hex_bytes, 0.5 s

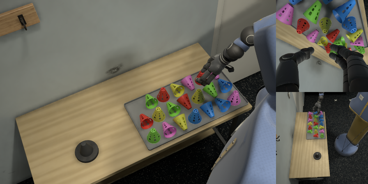R 230 1363 1100, -48 86 19, -34 2 -94, 49, tips 0 -37 177, 15 35 178, -15 35 178. Base. Camera 1570, -6 80 59, 100 8 0

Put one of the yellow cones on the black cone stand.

8398318847F87F6804AD1800800800800800800800800800800800800
